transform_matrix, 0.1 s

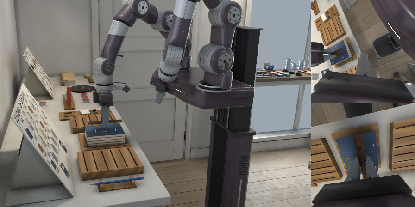R 437 -12 964, 0 0 -100, 1 100 0, 21. L 242 97 1072, 3 -52 -85, -77 54 -36, 0. Base. Camera 645 1284 1426, -30 -91 -28, -95 30 3
right matrix: -1.000 0.014 0.000 0.437 0.014 1.000 0.003 -0.012 0.000 0.003 -1.000 0.964; gripper: 0.021
left matrix: -0.643 -0.766 0.027 0.242 -0.661 0.536 -0.525 0.097 0.387 -0.355 -0.851 1.072; gripper: 0.000
base: 0.000 0.000 0.000

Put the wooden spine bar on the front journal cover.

right matrix: -1.000 0.013 -0.004 0.438 0.013 1.000 0.004 0.010 0.004 0.004 -1.000 0.963; gripper: 0.007
left matrix: -0.644 -0.765 0.029 0.242 -0.661 0.536 -0.525 0.097 0.386 -0.357 -0.851 1.072
